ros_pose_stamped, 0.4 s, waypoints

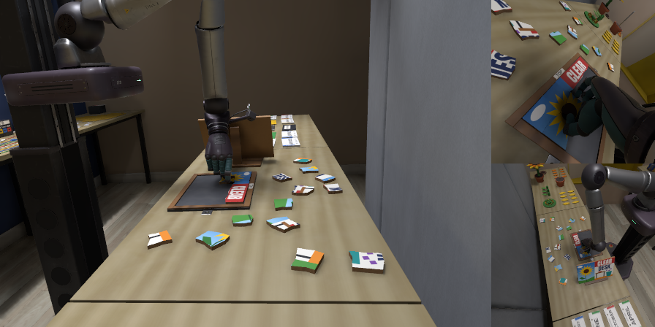R 405 26 12, 0 0 -100, 18 -98 0, 24, tips 16 19 107, 16 73 108, 6 45 63, -10 43 56, -22 42 51. Base. Camera 580 -870 319, -13 95 -27, 99 11 -7
pose: {position: {x: 0.4049, y: 0.0261, z: 0.0118}, orientation: {x: 0.996, y: 0.093, z: -0.001, w: 0.001}}
gripper: {position: 0.0245}
thumb: {thumb_x: 0.0160, thumb_y: 0.0195, thumb_z: 0.1072}
index: {index_x: 0.0165, index_y: 0.0729, index_z: 0.1079}
middle: {middle_x: 0.0061, middle_y: 0.0449, middle_z: 0.0627}
ring: {ring_x: -0.0103, ring_y: 0.0432, ring_z: 0.0559}
little: {little_x: -0.0220, little_y: 0.0419, little_z: 0.0506}
base: {forward: 0.0000, left: 0.0000, turn_left: 0.000}

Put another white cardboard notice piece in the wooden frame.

pose: {position: {x: 0.4048, y: 0.0261, z: 0.0119}, orientation: {x: 0.996, y: 0.093, z: -0.001, w: 0.001}}
gripper: {position: 0.0290}
thumb: {thumb_x: 0.0151, thumb_y: 0.0165, thumb_z: 0.1071}
index: {index_x: 0.0164, index_y: 0.0762, index_z: 0.1078}
middle: {middle_x: 0.0061, middle_y: 0.0449, middle_z: 0.0626}
ring: {ring_x: -0.0107, ring_y: 0.0427, ring_z: 0.0557}
little: {little_x: -0.0216, little_y: 0.0419, little_z: 0.0505}
base: {forward: 0.0001, left: 0.0000, turn_left: 0.000}
